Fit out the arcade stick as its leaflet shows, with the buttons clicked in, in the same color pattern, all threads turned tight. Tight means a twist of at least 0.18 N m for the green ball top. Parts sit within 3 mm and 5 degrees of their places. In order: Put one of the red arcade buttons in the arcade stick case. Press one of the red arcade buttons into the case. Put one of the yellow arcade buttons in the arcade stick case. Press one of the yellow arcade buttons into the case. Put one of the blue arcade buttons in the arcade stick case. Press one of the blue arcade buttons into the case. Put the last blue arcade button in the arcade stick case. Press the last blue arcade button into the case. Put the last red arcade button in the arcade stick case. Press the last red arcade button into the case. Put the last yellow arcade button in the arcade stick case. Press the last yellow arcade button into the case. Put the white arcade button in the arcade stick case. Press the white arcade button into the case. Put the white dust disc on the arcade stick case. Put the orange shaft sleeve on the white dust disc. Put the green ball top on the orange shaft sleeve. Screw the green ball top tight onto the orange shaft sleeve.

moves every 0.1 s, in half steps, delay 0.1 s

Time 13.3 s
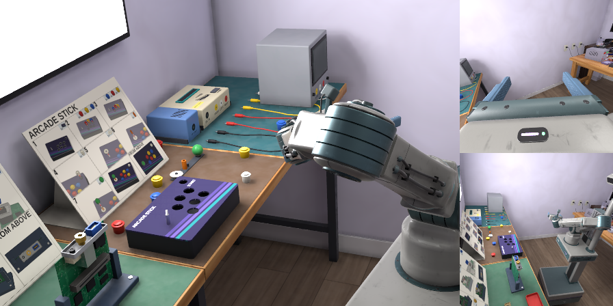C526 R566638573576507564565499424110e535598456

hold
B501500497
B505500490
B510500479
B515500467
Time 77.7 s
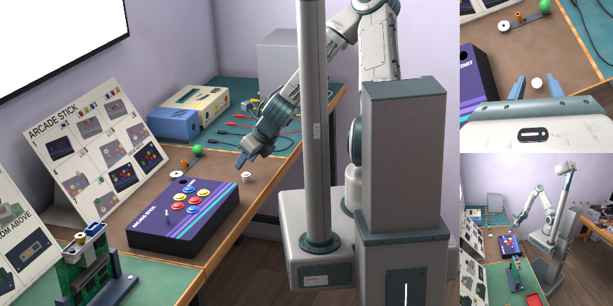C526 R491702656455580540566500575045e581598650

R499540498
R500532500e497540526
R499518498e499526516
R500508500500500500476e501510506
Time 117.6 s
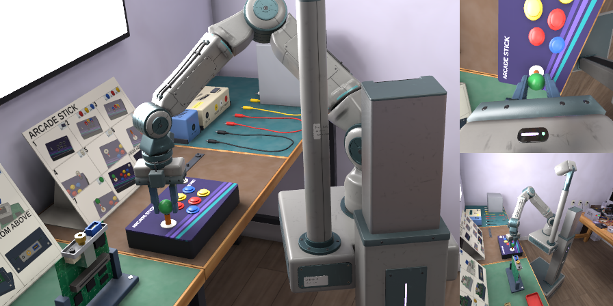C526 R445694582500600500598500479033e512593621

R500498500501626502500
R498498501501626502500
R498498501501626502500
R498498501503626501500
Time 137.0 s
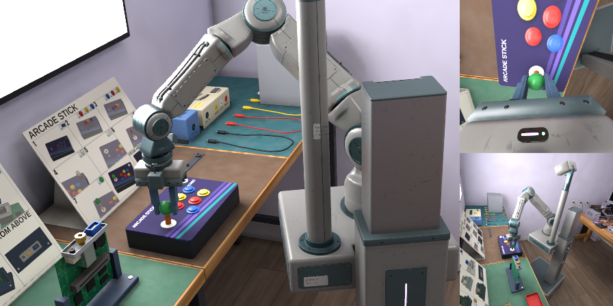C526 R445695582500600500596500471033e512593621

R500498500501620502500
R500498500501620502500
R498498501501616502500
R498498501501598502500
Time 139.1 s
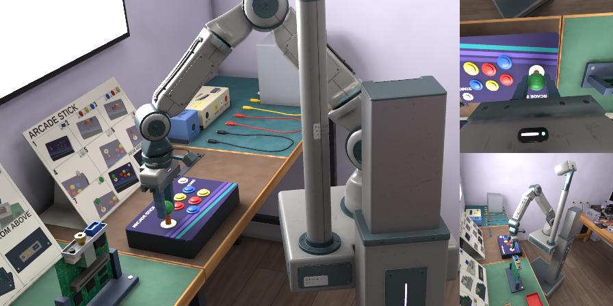C526 R445695582500600500463500407032e512583603

R500500500500504500518
hold
hold
hold
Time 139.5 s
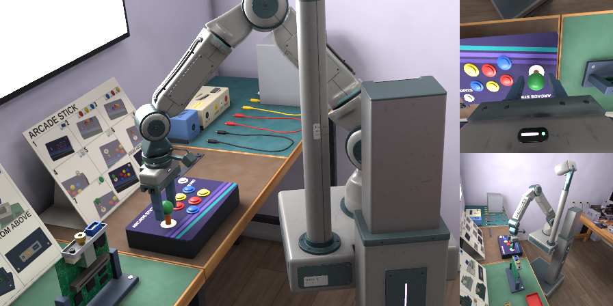C526 R445695582500600500462500408050e512583602

R502496499
R502478499
R503454501500502500530
R509430500498506496500
R517420498496512491500
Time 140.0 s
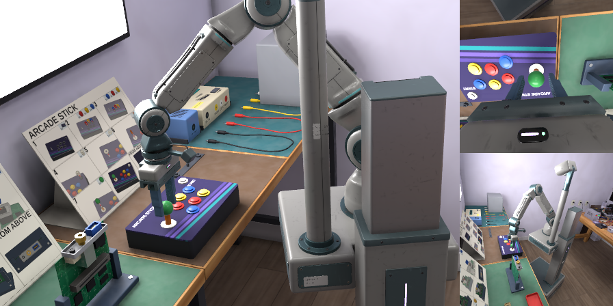C526 R446689582500600500460500408065e516579601

R528436498493520486500
R536460496490528485500
R539478494490532483500
R539482494487532482500
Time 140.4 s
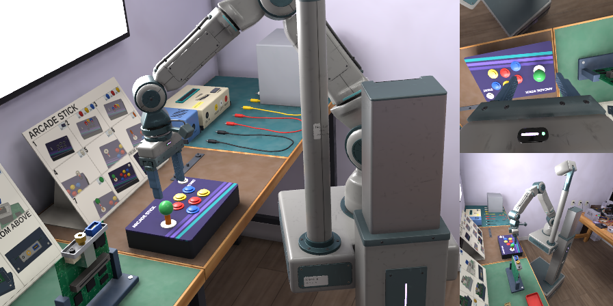C526 R451677582509599494447499415080e522576601

R539484494487530482500
R539484494486530485500
R539484493487530486500
R534484493487526486500
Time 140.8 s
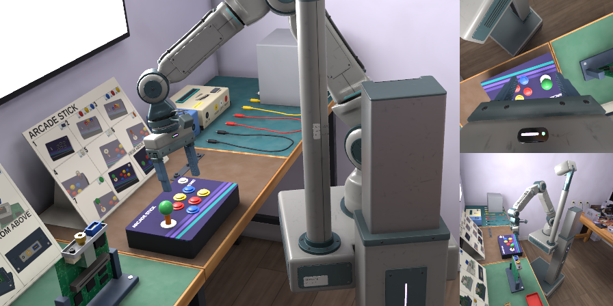C526 R458675581517597484432500427080e524574602

R525488497489520490500
R519492498492514493500
R510496497496508495500
R504498498
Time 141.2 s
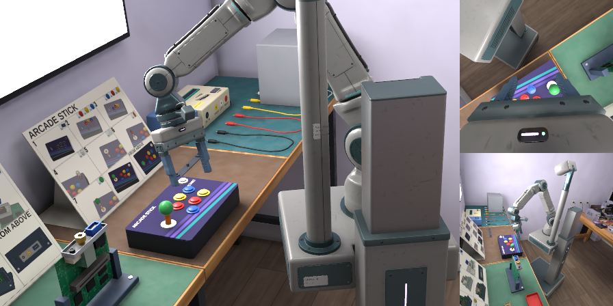C526 R464672580521594473421500438080e528573603

hold
hold
hold
hold
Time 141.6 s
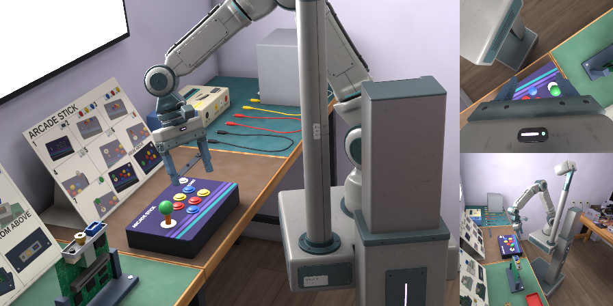C526 R464672580521594472421500439080e528573603

hold
hold
hold
hold
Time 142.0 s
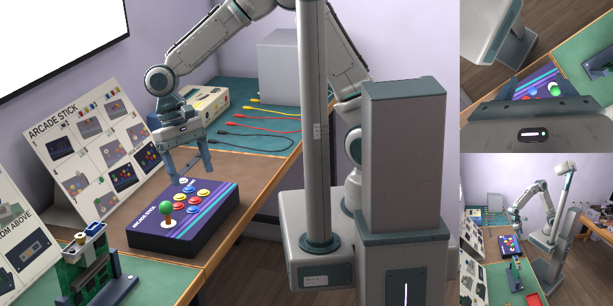C526 R464672580521594472421500439080e528573603

hold
hold
hold
hold
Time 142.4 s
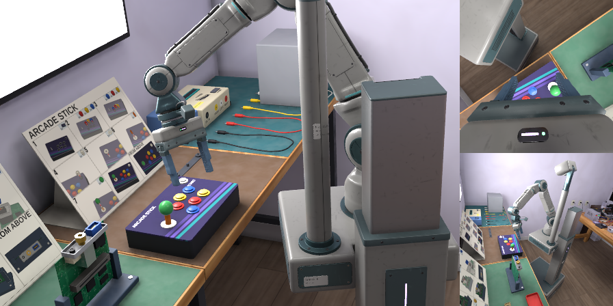C526 R464672580521594472421500439080e528573603

done
